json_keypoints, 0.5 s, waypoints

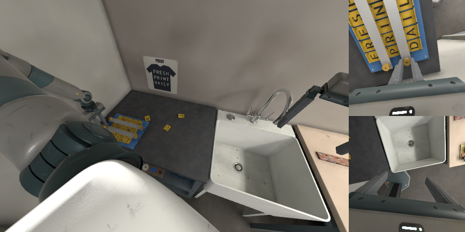R 504 -138 416, 0 0 -100, 0 -100 0, 128. L 187 752 47, 0 0 -100, -97 -24 0, 23. Base. Head 39 48. Camera 115 53 705, 52 42 -75, 63 -78 0
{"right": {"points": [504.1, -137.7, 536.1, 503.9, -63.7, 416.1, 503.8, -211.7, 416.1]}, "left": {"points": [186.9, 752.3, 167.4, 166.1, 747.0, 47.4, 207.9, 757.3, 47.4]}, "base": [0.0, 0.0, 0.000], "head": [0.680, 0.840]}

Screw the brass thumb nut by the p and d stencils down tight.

{"right": {"points": [504.1, -138.0, 536.0, 503.9, -64.1, 416.0, 503.8, -212.1, 416.1]}, "left": {"points": [186.8, 752.3, 167.2, 171.1, 746.6, 47.3, 202.4, 757.5, 47.2]}}
